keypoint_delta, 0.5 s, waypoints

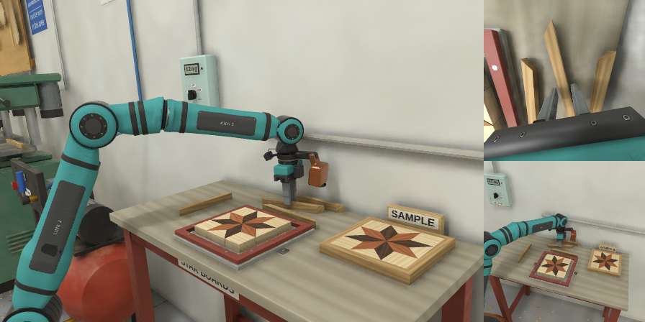R 125 409 1191, 0 100 0, 56 0 83, 26. Camera 1291, -2 22 97, 100 7 0

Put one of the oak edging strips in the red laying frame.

R500487500514499522485499479
